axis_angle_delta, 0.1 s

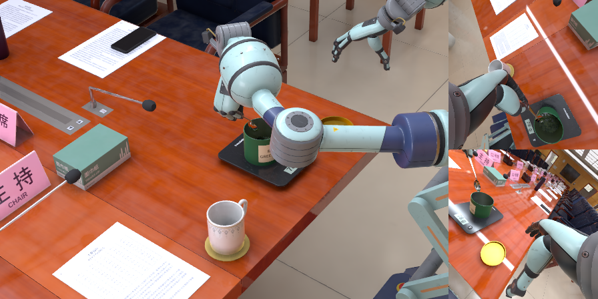R 465 -73 966, -1 0 -100, 97 26 -1, 96, tips 15 -21 117, 21 115 119, 4 116 120, -13 115 117. L 586 302 983, 6 -52 -85, 14 -84 53, 0, tips 16 -41 123, 17 -53 125, 7 -45 63, -10 -44 56. Camera -331 1417 2041, 51 -59 -63, -78 -62 -5

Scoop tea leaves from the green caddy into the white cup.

right position: 0.0 0.0 0.0; thumb: 0.0 -0.1 0.0; index: 0.0 0.0 0.0; ring: 0.0 -0.1 0.1
left position: 0.8 -2.5 -2.7; rotation: 0.99 -0.05 0.14 3.7; gripper: 0.0; thumb: 0.4 -1.8 -0.7; index: 0.2 1.8 -0.8; ring: 0.0 0.0 0.0
